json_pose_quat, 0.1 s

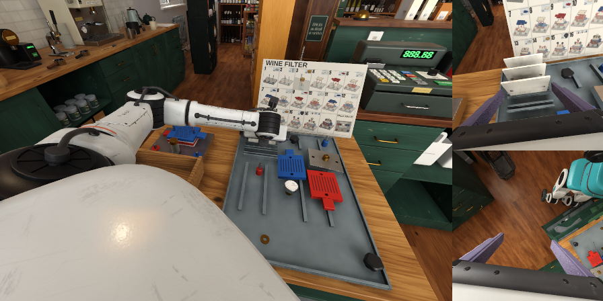R 360 -421 419, 0 0 -100, 0 100 0, 128. L 582 461 54, 52 48 -70, 68 -73 0, 128. Base. Head 54 41. Camera 120 68 505, 44 61 -66, 81 -59 0
{"right": {"position": [0.360, -0.421, 0.419], "rotation": [0.000, 0.001, 1.000, 0.001], "gripper": 0.128}, "left": {"position": [0.582, 0.461, 0.054], "rotation": [0.141, -0.859, -0.337, -0.360], "gripper": 0.128}, "base": [0.000, 0.000, 0.000], "head": [0.943, 0.721]}

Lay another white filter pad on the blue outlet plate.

{"left": {"rotation": [0.142, -0.859, -0.337, -0.360], "gripper": 0.099}}
